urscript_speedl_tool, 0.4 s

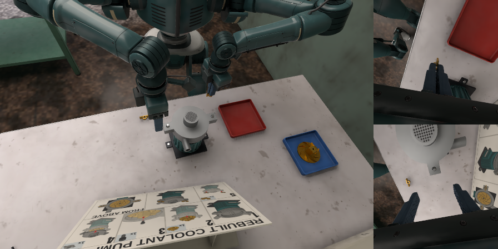R -52 493 309, -1 100 0, 29 0 -96, 68. L 137 602 495, 0 100 0, 44 0 -90, 3. Base. Camera 705, 6 86 50, 100 -7 0

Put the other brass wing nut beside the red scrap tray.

speedl(in_tool([0.197, 0.009, 0.017, 0.00, 0.00, 0.00]), a=5) # right
rq_move(97) # right
speedl(in_tool([0.014, -0.026, 0.116, 0.01, 0.00, 0.28]), a=5) # left
rq_move(255) # left
set_base([0.000, 0.000, 0.000])
